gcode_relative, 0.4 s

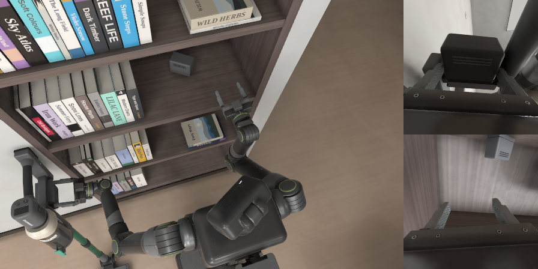R 566 -140 1271, 100 5 1, -5 98 -19, 82. L 451 677 944, 6 94 34, -98 0 18, 104. Camera -32 215 2300, 39 -17 -91, -30 -95 5

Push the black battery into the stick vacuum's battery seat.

T1 G91 G1 X0.0 Y-0.1 Z0.0
T2 G91 G1 X-4.0 Y-1.9 Z3.0 A-2.2 B0.2 C0.6 S92.0
